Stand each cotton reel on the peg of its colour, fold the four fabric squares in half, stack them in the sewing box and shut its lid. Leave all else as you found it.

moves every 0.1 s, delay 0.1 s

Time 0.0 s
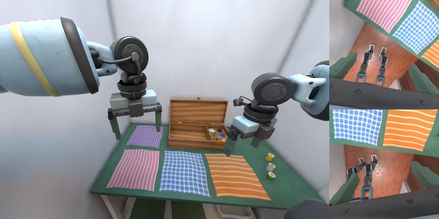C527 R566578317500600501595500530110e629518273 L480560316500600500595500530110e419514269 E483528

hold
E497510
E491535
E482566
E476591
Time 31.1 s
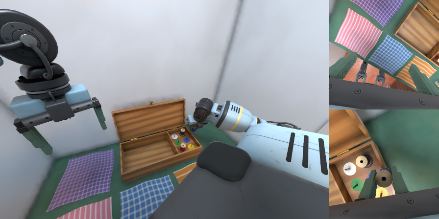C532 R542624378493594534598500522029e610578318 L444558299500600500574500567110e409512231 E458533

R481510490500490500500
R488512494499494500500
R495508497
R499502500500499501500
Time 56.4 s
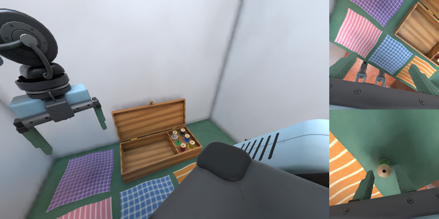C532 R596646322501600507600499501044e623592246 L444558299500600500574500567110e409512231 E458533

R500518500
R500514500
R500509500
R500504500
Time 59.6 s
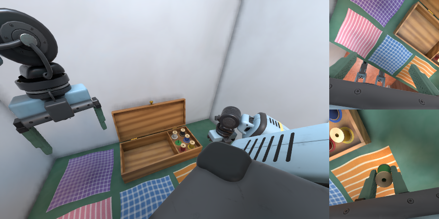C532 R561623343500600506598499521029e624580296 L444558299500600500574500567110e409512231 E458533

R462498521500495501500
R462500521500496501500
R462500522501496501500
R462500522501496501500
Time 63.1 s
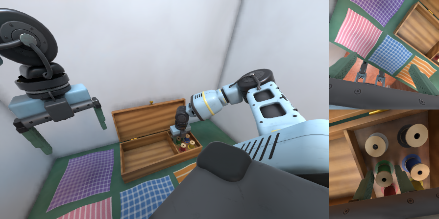C532 R521638367497600506593500535044e581539341 L444558299500600500574500567110e409512231 E458533

R500476500e511497495
R500471499500495499500e512494494
R499471496500490499500
R498475493500487499500
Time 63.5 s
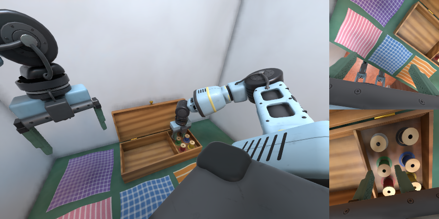C532 R521627366497600506591500542044e586537338 L444558299500600500574500567110e409512231 E458533

R498481489500484499500
R497485486501483499500
R496488484501483499500
R496490484500484498500
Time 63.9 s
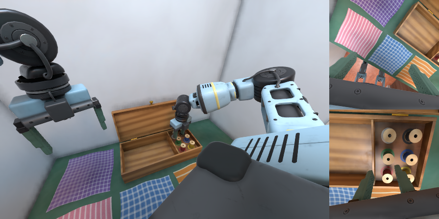C532 R519620360497600507577498564044e589535336 L444558299500600500574500567110e408512231 E458533

R495492484500484498500
R494493484499483499500
R494493484499483499500
R493494483499484499500
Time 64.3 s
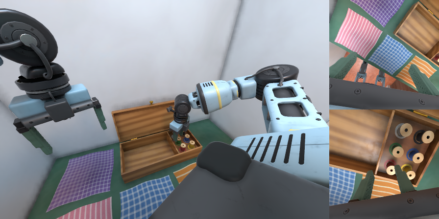C532 R517616353498600506558496581044e589533336 L444558299500600500574500567110e409512231 E458533

R492495482498484499500
R491495481498483499500
R490495481499483499500
R489495480499484500500
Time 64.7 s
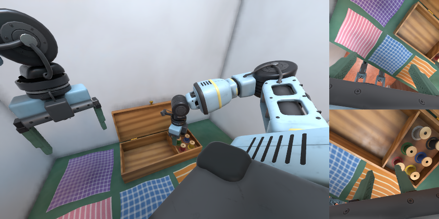C532 R513614345499600504535497593044e585530337 L444558299500600500574500567110e409512231 E458533

R489496479498484500500
R489497479498483499500
R488497478499483499500
R486497477499484499500e482495505
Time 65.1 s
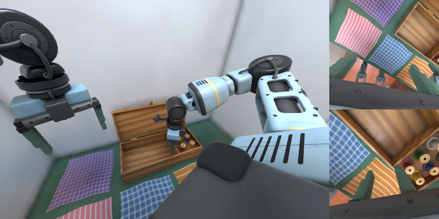C532 R509612336499600502513498599044e581528338 L444558299500600500574500567110e409512231 E458533

R487498478499485499500e480494504
R490500483499488499500e484493503
R493501488499492500500
R496499495500496501500
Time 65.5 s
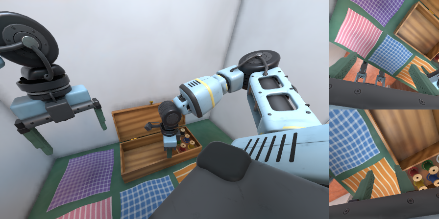C532 R503612327500600501492499600044e572525340 L444558299500600500574500567110e409512231 E458533

hold
hold
hold
hold
Re503509502
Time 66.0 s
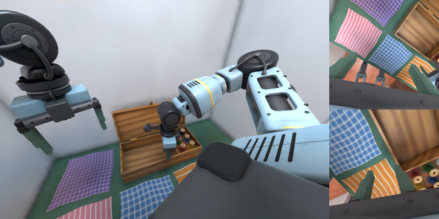C532 R503612327500600501491499600044e572525340 L444558299500600500574500567110e408512231 E458533

Re508521505
R500500500e508523506
Re506522505
Re506522504 Le499501500
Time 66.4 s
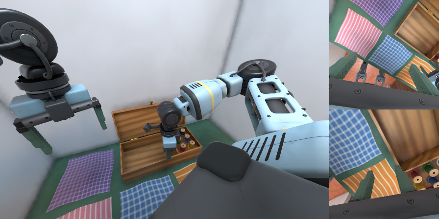C532 R503612327500600501491499600044e574531341 L444558299500600500574500567110e409511231 E458533

Re507525503
Re504522502
Re503517501
Re504520502
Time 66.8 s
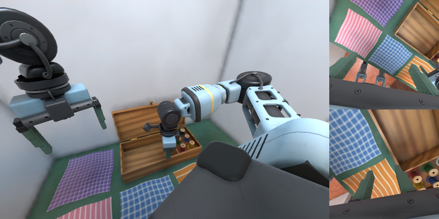C532 R503612327500600501491499600044e577540343 L444558299500600500574500567110e408511231 E458533

Re502519501
Re501517500
hold
hold
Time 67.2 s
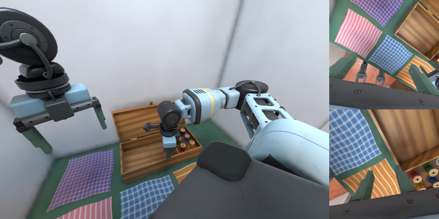C532 R503612327500600501491499600044e578549343 L443558299500600500574500567110e408512231 E458533

hold
hold
hold
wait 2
R501500501
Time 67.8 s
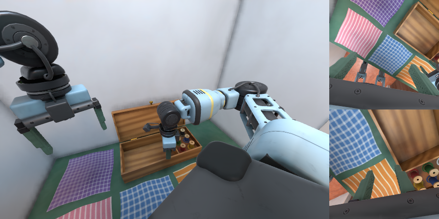C532 R503612327500600501491499600044e578549343 L444558299500600500574500567110e408512231 E458533

R503499503501500499500
R505499505501501499500
R507498507501502499500
R509498508502502498500
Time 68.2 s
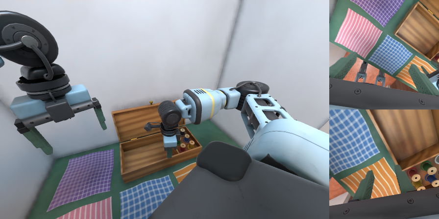C532 R505612329501600502492498600044e579549343 L444558299500600500574500567110e408512231 E458533

R511498509503502498500e507493497
R512497510503502498500e509491496
R514496511503503498500e510493495
R516496512503503498500e512494494
